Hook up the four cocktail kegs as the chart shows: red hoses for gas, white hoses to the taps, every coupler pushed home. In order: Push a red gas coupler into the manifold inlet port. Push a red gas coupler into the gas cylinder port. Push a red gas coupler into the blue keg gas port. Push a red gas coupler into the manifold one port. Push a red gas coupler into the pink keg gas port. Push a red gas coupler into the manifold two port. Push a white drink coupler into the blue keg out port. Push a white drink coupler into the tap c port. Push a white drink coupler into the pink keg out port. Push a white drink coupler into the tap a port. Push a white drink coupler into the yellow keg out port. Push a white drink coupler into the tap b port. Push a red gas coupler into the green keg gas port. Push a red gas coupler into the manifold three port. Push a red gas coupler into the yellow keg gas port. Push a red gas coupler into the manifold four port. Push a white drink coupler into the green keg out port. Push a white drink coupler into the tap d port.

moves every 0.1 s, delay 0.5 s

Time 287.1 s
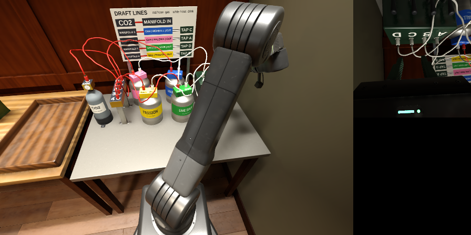C545 R573597430475555579405500470059e527523324 E498545

hold
hold
hold
hold
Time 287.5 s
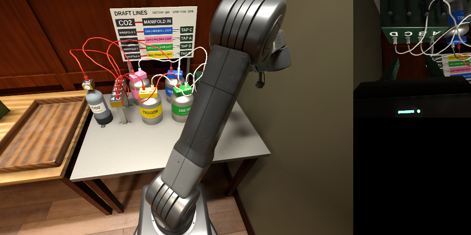C545 R572596428474556579405499469060e526522323 E498545

hold
hold
hold
hold
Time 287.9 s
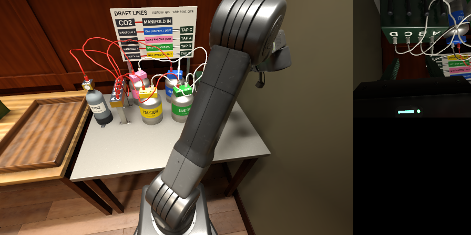C545 R572596428474556579405499469060e526522323 E498545

hold
hold
hold
hold
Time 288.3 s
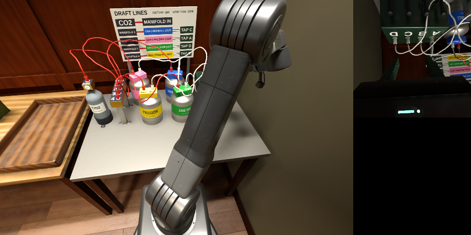C545 R572596428474556579405499469060e526522323 E498545

done
